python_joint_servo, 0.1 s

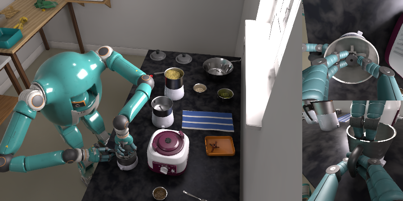R joints 43 67 -43 124 -108 19 -105, 450 -72 49, 38 83 -42, 91 -42 -1, 0, tips 0 8 140, 12 -6 143, -12 -6 144. L joints 106 28 -70 80 -96 91 110, 514 -38 80, -1 0 -100, 81 59 -1, 17, tips 0 17 144, 12 -17 146, -12 -17 145. Torso joints 402. Base. Camera 1244 -508 1244, -53 49 -69, 72 69 -6
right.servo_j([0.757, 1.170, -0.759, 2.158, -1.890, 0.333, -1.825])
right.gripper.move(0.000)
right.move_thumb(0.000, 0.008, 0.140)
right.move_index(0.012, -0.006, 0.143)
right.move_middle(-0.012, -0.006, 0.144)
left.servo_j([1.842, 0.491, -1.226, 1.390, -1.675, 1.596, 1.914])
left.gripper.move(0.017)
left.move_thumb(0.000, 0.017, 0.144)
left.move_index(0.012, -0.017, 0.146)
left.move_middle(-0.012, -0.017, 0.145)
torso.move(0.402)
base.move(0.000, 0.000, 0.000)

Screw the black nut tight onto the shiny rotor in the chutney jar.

right.servo_j([0.757, 1.171, -0.759, 2.159, -1.889, 0.332, -1.826])
right.move_thumb(0.000, 0.015, 0.136)
right.move_index(0.012, -0.010, 0.140)
right.move_middle(-0.012, -0.014, 0.139)
left.servo_j([1.855, 0.490, -1.241, 1.385, -1.664, 1.590, 1.462])
left.gripper.move(0.002)
left.move_thumb(0.000, -0.009, 0.131)
left.move_index(0.012, 0.004, 0.137)
left.move_middle(-0.012, 0.003, 0.137)
